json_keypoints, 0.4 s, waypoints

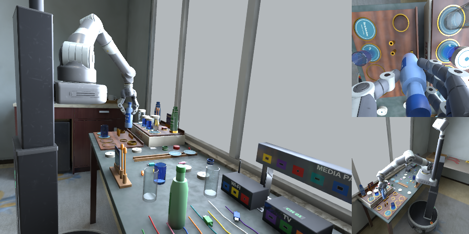R 524 393 203, 4 -3 -100, 94 -34 5, 47, tips 0 -32 176, 30 22 177, 0 38 179, -30 23 177. Base. Camera -201 -937 421, 66 73 -15, 75 -66 8
{"arm": {"points": [518.7, 396.2, 323.3, 492.4, 404.7, 201.8, 555.4, 381.6, 205.1], "thumb": [0.0, -32.1, 175.7], "index": [30.3, 22.0, 176.6], "middle": [0.0, 38.4, 178.8], "ring": [-30.3, 22.6, 176.8]}, "base": [0.0, 0.0, 0.000]}

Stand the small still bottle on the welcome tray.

{"arm": {"points": [524.7, 493.9, 301.9, 507.8, 503.3, 180.6, 553.6, 477.6, 183.6], "thumb": [0.0, -18.0, 171.7], "index": [30.3, 18.8, 175.7], "middle": [0.0, 21.6, 174.9], "ring": [-30.3, 18.0, 175.2]}}
